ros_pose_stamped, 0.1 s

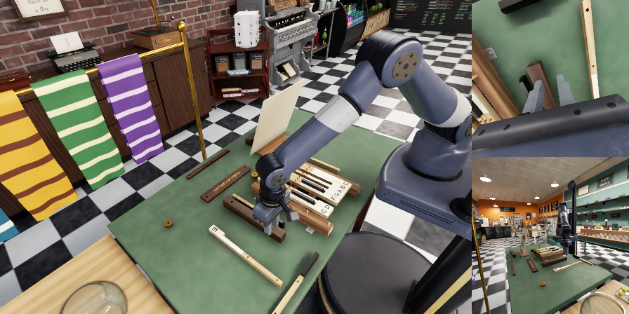R 344 473 82, 0 -1 -100, 1 100 -1, 25. Base. Camera 84 858 712, 56 -56 -61, -74 -67 -6
pose: {position: {x: 0.3444, y: 0.4726, z: 0.0822}, orientation: {x: -0.004, y: -1.000, z: 0.005, w: 0.001}}
gripper: {position: 0.0247}
base: {forward: 0.0000, left: 0.0000, turn_left: 0.000}

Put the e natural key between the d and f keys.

pose: {position: {x: 0.3364, y: 0.5261, z: 0.0653}, orientation: {x: -0.002, y: -1.000, z: 0.001, w: 0.001}}
base: {forward: 0.0000, left: 0.0001, turn_left: 0.000}
